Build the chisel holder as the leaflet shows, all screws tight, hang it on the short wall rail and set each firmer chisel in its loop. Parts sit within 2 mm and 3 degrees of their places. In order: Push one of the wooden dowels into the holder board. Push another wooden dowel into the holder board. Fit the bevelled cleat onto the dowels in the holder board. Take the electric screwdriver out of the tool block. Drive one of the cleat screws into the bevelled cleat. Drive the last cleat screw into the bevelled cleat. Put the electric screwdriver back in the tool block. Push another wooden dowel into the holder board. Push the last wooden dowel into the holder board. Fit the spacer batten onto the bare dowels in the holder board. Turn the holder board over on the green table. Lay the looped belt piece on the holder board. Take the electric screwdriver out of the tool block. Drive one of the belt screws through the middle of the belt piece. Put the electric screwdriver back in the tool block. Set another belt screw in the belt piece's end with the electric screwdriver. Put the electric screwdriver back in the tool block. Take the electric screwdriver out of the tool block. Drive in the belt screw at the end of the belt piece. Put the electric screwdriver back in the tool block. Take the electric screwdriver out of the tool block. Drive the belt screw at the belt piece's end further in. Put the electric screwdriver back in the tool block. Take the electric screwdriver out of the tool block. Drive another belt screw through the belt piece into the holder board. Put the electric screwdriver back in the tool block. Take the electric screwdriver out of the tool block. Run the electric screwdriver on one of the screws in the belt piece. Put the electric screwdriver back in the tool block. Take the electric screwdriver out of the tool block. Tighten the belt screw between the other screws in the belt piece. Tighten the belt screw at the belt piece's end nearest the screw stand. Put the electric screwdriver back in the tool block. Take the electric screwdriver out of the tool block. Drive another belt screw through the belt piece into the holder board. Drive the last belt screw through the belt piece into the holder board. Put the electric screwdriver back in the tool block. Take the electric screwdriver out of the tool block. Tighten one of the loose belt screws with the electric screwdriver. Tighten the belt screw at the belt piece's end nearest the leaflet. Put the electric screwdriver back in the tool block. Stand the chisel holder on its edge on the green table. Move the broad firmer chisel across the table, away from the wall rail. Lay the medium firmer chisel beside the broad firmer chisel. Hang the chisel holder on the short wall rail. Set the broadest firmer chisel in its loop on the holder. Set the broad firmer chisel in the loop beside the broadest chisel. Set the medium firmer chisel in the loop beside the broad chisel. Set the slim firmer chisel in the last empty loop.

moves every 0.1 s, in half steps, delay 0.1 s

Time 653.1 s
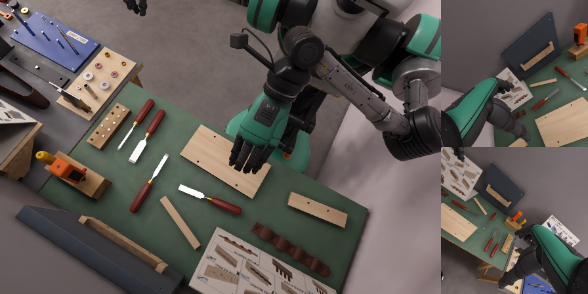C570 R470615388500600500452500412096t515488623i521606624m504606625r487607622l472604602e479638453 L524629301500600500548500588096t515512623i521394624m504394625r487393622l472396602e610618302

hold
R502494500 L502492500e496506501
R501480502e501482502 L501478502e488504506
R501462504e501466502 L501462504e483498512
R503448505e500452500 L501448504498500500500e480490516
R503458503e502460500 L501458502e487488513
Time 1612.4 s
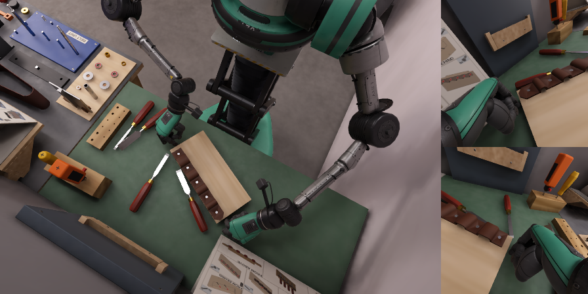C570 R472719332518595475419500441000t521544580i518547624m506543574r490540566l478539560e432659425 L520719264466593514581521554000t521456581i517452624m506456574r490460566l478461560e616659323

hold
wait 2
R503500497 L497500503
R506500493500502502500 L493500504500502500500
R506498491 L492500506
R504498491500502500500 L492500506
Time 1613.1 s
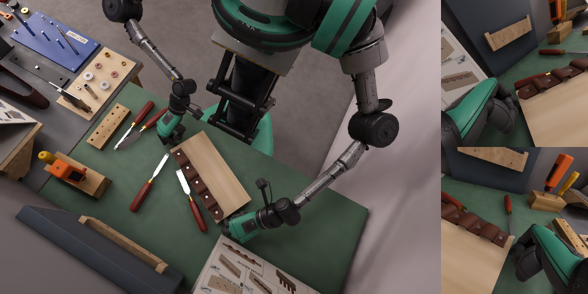C570 R473719331517595475419499442000t521544580i518547624m506543574r490540566l478539560e433660424 L519719264466593514582521554000t521456581i517452624m507456574r490460566l478461560e616659323

hold
hold
R505500497
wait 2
R505494497 L497494505
R505486497 L497488505
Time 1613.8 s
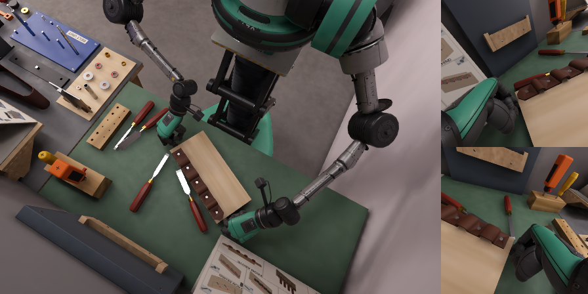C570 R473719330517595475418499443000t521544580i518547624m506543574r490540566l478539560e433660423 L519719264466593514581521554000t521456581i517452624m507456574r490460566l478461560e616659323

L495488503
R503492497
hold
hold
hold
R505508497 L497508505
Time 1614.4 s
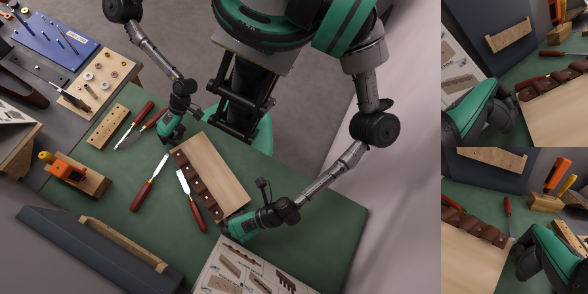C570 R473717330517595475418499443000t521544580i518547624m506543574r490540566l478539560e433660423 L519717264466593514581521554000t521456581i517452624m507456574r490460566l478461560e616659323

R505514497 L497514505
R504514499 L497514505
hold
hold
hold
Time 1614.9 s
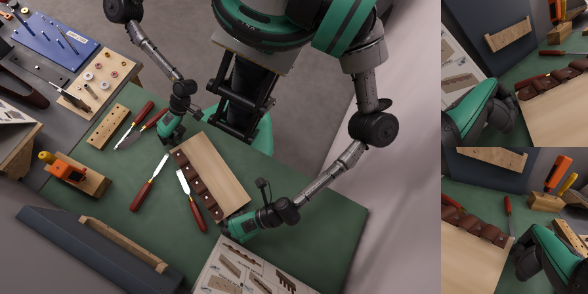C570 R473719330517595474418499443000t521544580i518547624m506543574r490540566l478539560e433660423 L518718264466593514581522554000t521456581i517452624m507456574r490460566l478461560e616659323

R505502495 L494504509
R508502492 L493504511
hold
hold
Ri500501500
